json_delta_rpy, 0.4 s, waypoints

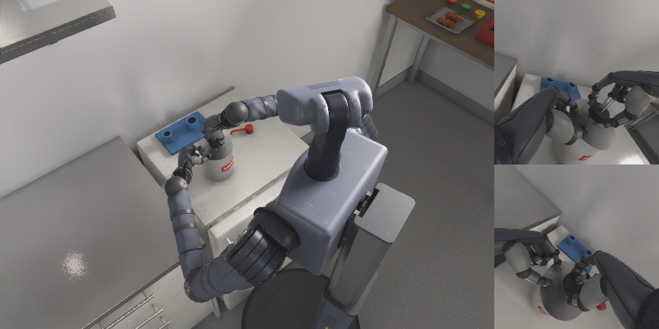R 520 -140 176, 1 3 -100, 99 -12 0, 39, tips 15 20 124, 24 74 125, 6 75 125, -10 43 56, -22 41 51. L 529 -91 150, -19 -88 -44, -98 22 -2, 12, tips 20 -26 124, 18 -61 123, 6 -44 72, -10 -41 64, -21 -39 58. Base. Camera -149 509 1220, 39 -48 -79, -80 -60 -3

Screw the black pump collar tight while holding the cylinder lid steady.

{"right": {"position": {"x": 1.7, "y": -1.0, "z": -2.0}, "rotation": {"roll": -0.6, "pitch": 0.4, "yaw": 7.4}, "grip": 0.49, "thumb": {"thumb_x": 0.0, "thumb_y": -3.7, "thumb_z": 0.0}, "index": {"index_x": 0.3, "index_y": 3.6, "index_z": -0.2}, "middle": {"middle_x": 0.0, "middle_y": 4.5, "middle_z": 0.0}, "ring": {"ring_x": 0.0, "ring_y": -1.0, "ring_z": 0.0}, "little": {"little_x": 0.4, "little_y": 0.0, "little_z": 0.0}}, "left": {"position": {"x": 0.8, "y": 0.1, "z": -12.1}, "rotation": {"roll": 1.2, "pitch": 0.6, "yaw": 0.0}, "grip": 0.21, "thumb": {"thumb_x": -5.1, "thumb_y": 2.3, "thumb_z": 0.0}, "index": {"index_x": -3.1, "index_y": -9.2, "index_z": 1.7}, "middle": {"middle_x": 0.0, "middle_y": -0.1, "middle_z": -0.5}, "ring": {"ring_x": -0.1, "ring_y": -0.1, "ring_z": -0.7}, "little": {"little_x": 0.7, "little_y": 0.2, "little_z": -0.7}}}
